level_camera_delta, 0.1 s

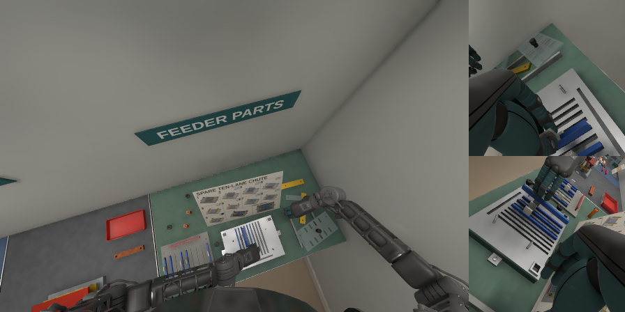R 296 850 35, 0 100 0, -93 0 -38, 42, tips 15 19 124, 21 75 125, 4 76 125, -12 76 122. L 76 893 -151, 3 100 3, -95 4 -30, 1, tips 16 -41 122, 21 -56 125, 5 -57 124, -13 -53 122. Base. Head 0 69. Camera 992, 0 93 36, 100 0 0

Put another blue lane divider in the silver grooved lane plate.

R500500500t501500499i500500499m500500500r500500500 L541510516503500498499t501489496i499508497m500503498r500500500 B500500500 E500499
